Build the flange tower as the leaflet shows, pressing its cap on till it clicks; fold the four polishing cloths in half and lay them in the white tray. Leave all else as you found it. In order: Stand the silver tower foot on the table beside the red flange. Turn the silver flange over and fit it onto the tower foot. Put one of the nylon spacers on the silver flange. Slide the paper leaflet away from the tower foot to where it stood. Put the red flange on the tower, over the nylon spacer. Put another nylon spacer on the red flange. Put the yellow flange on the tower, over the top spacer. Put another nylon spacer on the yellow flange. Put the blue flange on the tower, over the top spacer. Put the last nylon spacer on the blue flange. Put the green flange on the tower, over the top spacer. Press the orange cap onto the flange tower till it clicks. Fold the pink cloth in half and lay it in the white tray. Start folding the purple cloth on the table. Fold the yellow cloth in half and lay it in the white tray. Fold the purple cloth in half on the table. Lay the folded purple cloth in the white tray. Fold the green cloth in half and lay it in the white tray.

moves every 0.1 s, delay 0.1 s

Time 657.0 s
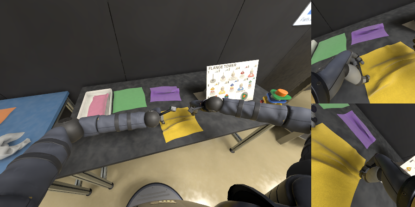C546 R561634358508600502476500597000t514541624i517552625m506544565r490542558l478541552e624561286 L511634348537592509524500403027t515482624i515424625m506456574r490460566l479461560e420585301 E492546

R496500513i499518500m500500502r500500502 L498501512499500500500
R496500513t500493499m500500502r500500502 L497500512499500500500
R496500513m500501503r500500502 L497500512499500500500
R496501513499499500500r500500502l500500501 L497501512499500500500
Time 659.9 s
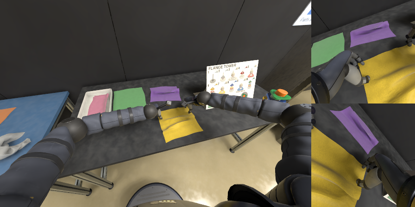C546 R558641374509600500475502597025t515518624i516573625m506544574r490541566l478539560e615566297 L508641362537593507524498403026t515483624i515429625m507456574r490460567l479461560e422586302 E492546

R499502513i499507501 L497503509i499491501
R498502513i499507500 L497503509i499490501
R498502513i499508500 L497503509i499490501
R498501512 L497503510i499489501
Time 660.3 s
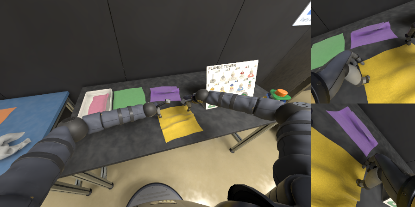C546 R557641379509600500476502597026t515517624i515574625m507544574r490541566l478539560e613566300 L507641365537593507524498403026t515483624i515428625m507456574r490460567l479461560e423586302 E492546

R499501512i500507501 L496504510
R499501512 L496504509i499489500
R499502508
hold
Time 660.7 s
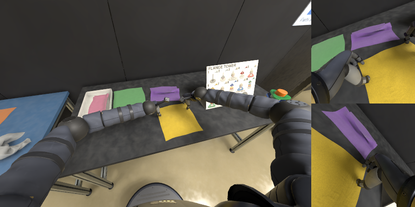C546 R556640383509600500475502597028t515517624i515578626m507544574r490541566l478539560e610567303 L506640368537593507524498403028t515483624i515425625m507456574r490460567l479461560e424585302 E492546

Li498491500
R500502501i500503500
R500501501 L498503502
R500498501 L498500502
R500494500i500502500 L498496501
R501490496i500499500 L500491497
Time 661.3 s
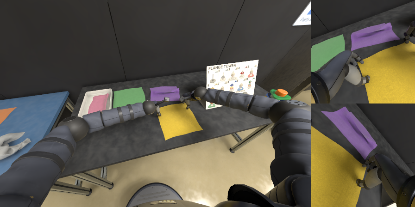C546 R556640383509600500475502597029t515517624i515579626m507544574r490541566l478539560e610566302 L506640368537593507524498403030t515483624i514420625m507456574r490460567l479461560e423585302 E492546

R503489490i500497500 L503489491i500502500
R505492482i500497500 L505492483i501507500
R507497476501500500500 L507496477500499500500i501507500
R508500473501499500500 L507499474i501505500e498502499
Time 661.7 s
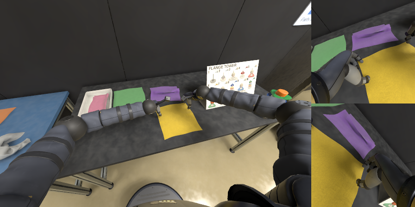C546 R558636379509600500476502597028t515517624i515578626m507544574r490541566l478539560e614565299 L507637364537593507524498403031t515483624i514418625m507456574r490460567l479461560e422584302 E492546

R508500473i500499500 L507500474500499501500
R507500474501499500500 L507500476
R506502477 L507502478500499500500
R504507485 L504506485
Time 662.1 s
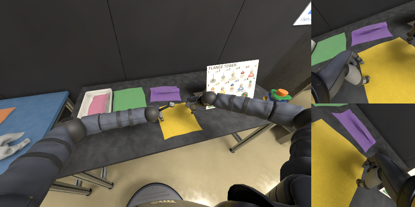C546 R561636367509600502474500597028t515517624i515577626m507544574r490541566l478539560e621564291 L510636353536593508526498403028t515483624i515423625m507456574r490460567l479461560e422586301 E492546

R502510492 L502510492
R501509497 L501509497
R501506499 L501506499
R501503499
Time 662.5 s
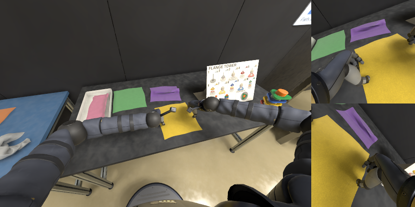C546 R562639362509600502474500597027t515517624i515576626m507544574r490541566l478539560e622565288 L511639349536593508527498404028t515483624i515423625m507456574r490460567l479461560e422589300 E492546

R500501499
hold
hold
hold
hold
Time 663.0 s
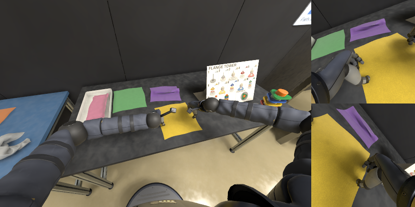C546 R562640362509600502474500597027t515517624i515576626m507544574r490541566l478539560e622565288 L511640349536593508527498404028t515483624i515423625m507457574r490460567l479461560e422589300 E492546

R500500500 L500501500
R500502500 L500502500
R500503500
L500503499
R500503500 L500504500i500501500
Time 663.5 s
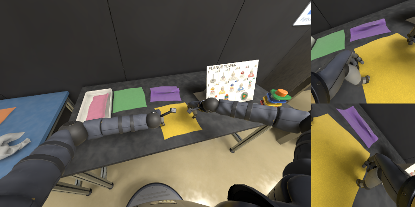C546 R562640363509600502474500597028t515517624i515576626m507544574r490541566l478539560e622565288 L512640349536593509527498404028t515483624i515423625m507456574r490460567l479461560e422589300 E492546

R500504500 Lt501495500i501506500m500500499r500500499l500500499
Rt500500501 L500504500t501491499i501510499m500500497r500500497l500500497
Lt501489499i501512498
Lt500494499i500510498m500500497r500500497
Rt501501500 L501504499t500499500i500506499m500500497r500500497l501500497
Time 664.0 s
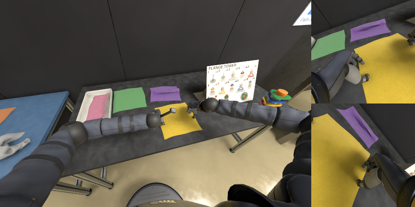C546 R562640363509600502474500597028t514517625i515576626m507544574r490541566l478539560e622565288 L511640349536593509527499404019t516476623i516428625m507456572r490460564l479461557e423589300 E492546

L501504499i500502500m500500497r500500497
Rt502501500i501501499 Lt500502501i500501501m500500497l500499498
Li500500501m500500499r500499499
L501505499m500500501r500499500l500499501
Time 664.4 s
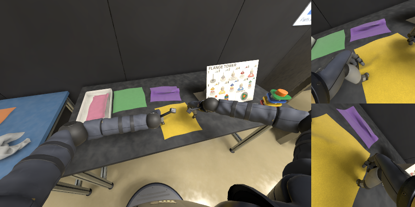C546 R562640363509600502474500597028t514517625i515576625m507544574r490541566l478539560e622565288 L511641349536593509527499404015t516474623i516431624m507456568r490460561l479461555e423590300 E492546

Ri499500500 Lt499501500i499501500m500500502r500499502l500500502
Lm500500503
Lr500500502l500501502
Rt502500500 Lm500500502
Lt500502501i500500501r500500501
Rt501505500i500496501 Lt500496500i501505500
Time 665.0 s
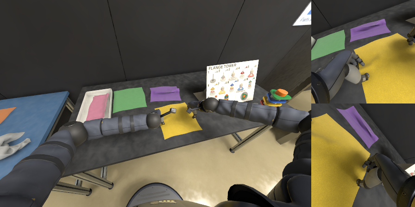C546 R562640363509600502474500597028t514517624i515577625m507544574r490541566l478539560e622565289 L512640349536593509527499404016t515475624i515432625m507457571r491459563l479461557e423590300 E492546

Lt501487497i502514497m500500499r499500499l500499499
Ri501495500 L501505499t501478493i503523492m500500497r499500497l501499498
Rt501506500i501493500 Lt502478493i504526491
Rt501501500 Li502517494m500500497r500500497l501499498
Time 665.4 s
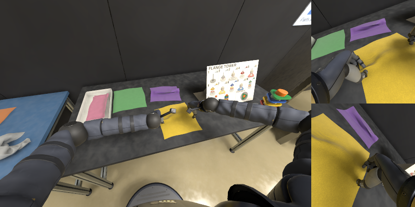C546 R562640363509600502474500597026t514517625i515574626m507544574r490541566l478539560e622565288 L512641349536593509527498404000t516461620i517445622m507457569r490459562l479460556e423590300 E492546

Ri500495500 Lt501488496m500500497r500499497l500500498
R501504500i500493499 L500503501t501487495i502514494m500500497l500500498
Ri500493499 Lt502486495i503515494m500500497r500499497l500500498
Ri500493500 L500504501t502485495l500499498
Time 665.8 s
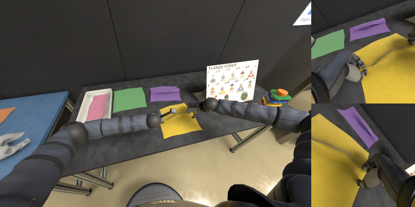C546 R562640363509600502474500597024t514517625i515569626m507544574r490541566l478539560e622565288 L512641349536593508527498404000t517460621i518446623m507457566r490459559l478460553e423590300 E492546

R501503500i500495500 L500504501i501516493m500499498r500499498l500499498
Ri500495500 Lt501484494i501517492
R501504500i501493500 L501505501t500483494i499518492r500499499
Lm500499499
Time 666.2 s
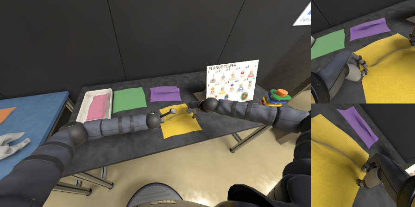C546 R562640363509600503474500597021t514517625i515564626m507544574r490541566l478539560e622565288 L512641349537593508527498404000t517460621i520446623m507456564r490458556l478459551e423590300 E492546

Ri501492500
Ri501490499 L499505501t501482493i500519491
Ri501489499
Ri502488498 Li500520491
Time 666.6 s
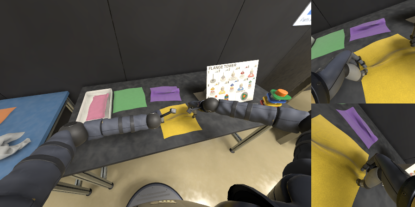C546 R562640363509600503474499597019t515518625i515561627m507544574r490541566l478539560e623565288 L512641349537593508527498404000t517460622i520446624m507455563r490457556l478459551e423590300 E492546

Ri502488497 L500504501
Rt500504500i501492498
R501505499t501514498i503485495m500500498r500500498l501500499 Lt503481492i504521490
Rt502523495i504480491m500500497r500500497l501500497 Lt503480492
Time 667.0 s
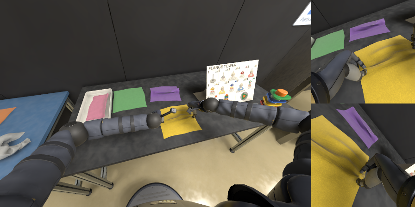C546 R562640363509600503474500597013t515519625i517551625m507544574r490541566l478539560e622565288 L512641349537593508527498404000t515460622i516446624m507455563r490457556l478459551e423590300 E492546

Rt503529492i505476488m500500497
Rm500500497r500500497 L498505501
R500503502m500500497r500500497l501501497
Rt503526492i504483490m500500497
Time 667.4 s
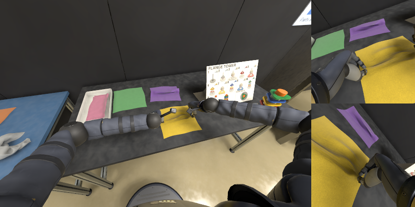C546 R562640362509600502474500597000t515527624i519540622m507544570r490540563l479539557e622565289 L512641349537593509527498404000t515460622i516446624m507455563r490457556l478459551e423590300 E492546

Rt503527491m500500497r500500497
Ri503488492m500500497r500501497l500500498
Rt504523492m500500497l500500498
R501502501m500500497r500501497l500500498
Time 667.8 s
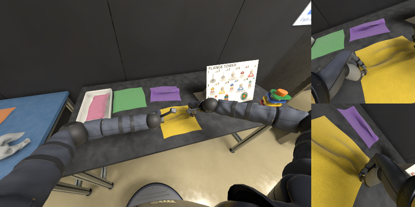C546 R562641363509600502474500597000t512532623i519536620m507544567r490541559l479540554e622566289 L512641349537593508526498404000t515460623i516446624m507455563r490457556l478459551e423590300 E492546

R502502501m500500497l500501498
Rt506523492m500501498r500501498
R501499501t506521493i503488493 L498504501t503481492i504520491
R501495501t506520493i502489493m500501499r500501499l500501499 L498502501t503483493i504519492
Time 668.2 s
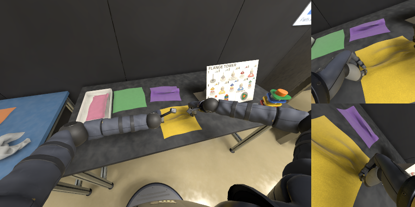C546 R562641362509600502474500597000t511533623i519537620m507544563r490542557l479541551e622566288 L512641349537593508526498404000t515460623i516446624m507455563r490457556l478459551e423590300 E492546

R500490501t506518494i502489493 L498500501i504518492
R499487502i502490494 L498497500
R498487504t506513496i501494496m500500501l500500501 L498497500t502483493i503517492
R497490505t505501500i498511503m500499505r500498502l501499503 Lt502486495i503514494
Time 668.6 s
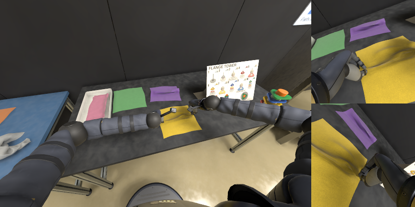C546 R562636363509600502474500597000t510535622i519538620m507545563r490542556l478542551e623564287 L511640349536593508527498404000t515461623i516447624m507455563r490457556l478459551e422590299 E492546

R498495504t505487502i497529506m500499509r500498507l501498507 Lt501493498i501508497l500499499
R499498502t505483502i496538505m500501508r500498509l500498504 Lt500495499i496505498
Ri497529502m500500506
Rm500499504r500501503l500500502
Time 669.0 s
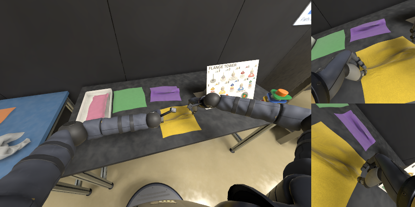C546 R562634364509600502474500597019t515522624i516569626m507545571r490540564l478539556e622563288 L511640349536593508527498404000t513460623i517446625m507455563r490457556l478458550e422589299 E492546

Rr500500502
Ri500501500r500500501 Li501507498
Rl500500502
R500500503
R498501509499500500500 Lt503494498
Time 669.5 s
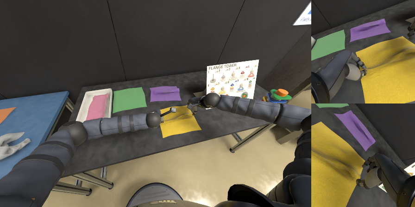C546 R561634364509600502474500597027t515517625i515576625m507543574r490540566l478539558e622563288 L511640349536593508527498404000t513461623i517447625m507455563r490457556l478458550e422589299 E492546

R496502515 L500500500t503493498
R495503519499500500500
R496506517499500500500
R497509511
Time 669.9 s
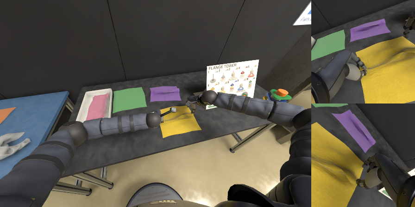C546 R560635370509600501474502597027t515517625i515576625m507543574r490540566l478539559e619564292 L511640349536593508527498404000t513461623i517447625m507455563r490457556l478458550e422589299 E492546

R499510504
R499507501500500500500
R500504500
R500502500
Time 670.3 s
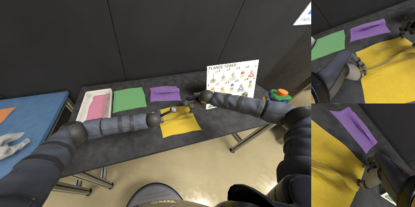C546 R560639373509600500474502597027t515517625i515576625m507543574r490540566l478539559e617566295 L511640349536593508527498404000t513461623i517447625m507455563r490457556l478458550e422589299 E492546

hold
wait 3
R500501500
hold
hold
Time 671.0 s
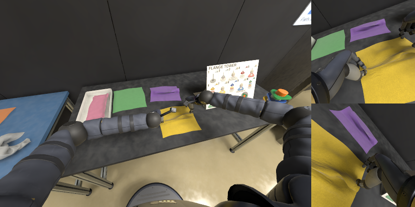C546 R560639373509600500474502597027t515517625i515576625m507543574r490540566l478539559e617567295 L511640349536593508527498404000t513461623i517447625m507455563r490457556l478458550e422589299 E492546

hold
R499500500
R499501502
R498501505
R498500507
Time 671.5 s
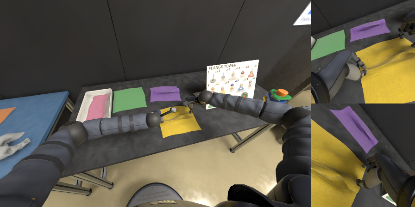C546 R559640374509600500474502597027t515517625i515576625m507543574r490540566l478539559e616567295 L511640349536593508527498404000t513461623i517447625m507455563r490457556l478458550e422589300 E492546

R498500508
R498500507
R498501507
R498501507
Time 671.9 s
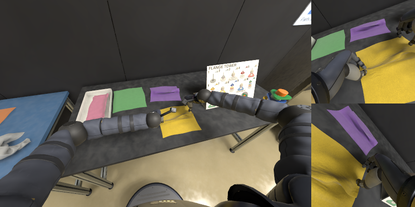C546 R559640377509600500474502597027t515517625i515576625m507543574r490540566l478539559e614567297 L511640349536593508527498404000t513461623i517447625m507455563r490457556l478458550e422589299 E492546

R498501506
R498501506
R498501507
Ri500503501
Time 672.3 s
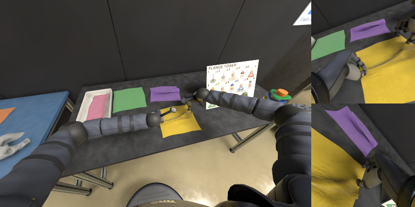C546 R558640380509600500474502597026t515517625i515574625m507543574r490540566l478539559e613568299 L511640349536593508527498404000t513461623i517447625m507455563r490457556l478458550e422589300 E492546

Ri500504501
Ri500505501
hold
Ri500505500
R500501500i500506500
R500497500
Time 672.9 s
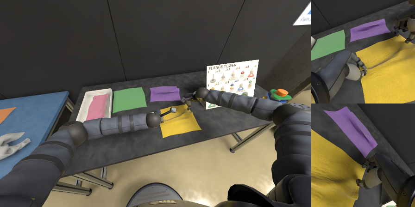C546 R558640381509600500474502597027t515517625i515575625m507543574r490540566l478539559e612568300 L511640349536593508527498404000t513461623i517447625m507455563r490457556l478458550e422589300 E492546

R500492499i499505500
R501488496i500501500
R503486491i500497500
R505490482
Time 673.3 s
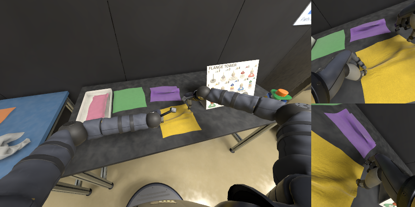C546 R558637379509600500474502597029t515517625i515580625m507543574r490540566l478539559e613567299 L511640349536593508527498404000t513461623i517447625m507455563r490457556l478458550e422589299 E492546

R506496475i500497500
R507499471
R507499472500500500500
R506499478
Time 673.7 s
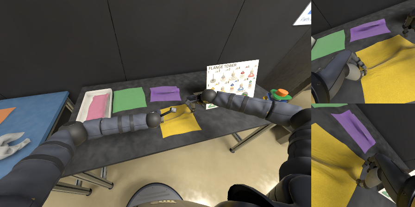C546 R561634368509600500474502597027t515517625i515577626m507543574r490540566l478539559e619565292 L511640349536593508527498404000t513461623i517447625m507455563r490457556l478458550e422589299 E492546

R504500485
R501500493500500500500
hold
hold
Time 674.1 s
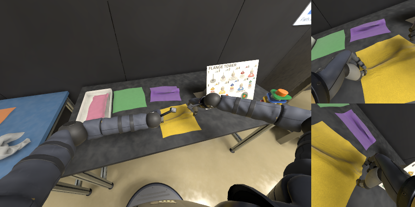C546 R562634363509600501474501597027t515517625i515576626m507543574r490540566l478539559e623564287 L511640349536593508527498404000t513461623i517447625m507455563r490457556l478458550e422589300 E492546

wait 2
R500501499t500505500i500495500
R499502498
R499503497t500505500i500495500
R498504496t500504499i500496499
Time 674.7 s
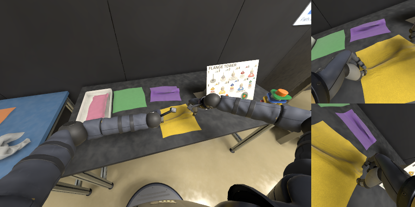C546 R562635362509600501474502597021t515521625i515572626m507543574r490540566l478539559e623565287 L511640349536593508527498404000t513461623i517447625m507455563r490457556l478458550e422589299 E492546

R499505496t500510498i501490498m500500498r500500498l501500498
R499505497t500502499i500497499m500501500r499500500l501500500
R499506498t500506499i500493499m500500498r500500498l501500499
R499507499t499495501i499505501m500500501r500500501l500500501
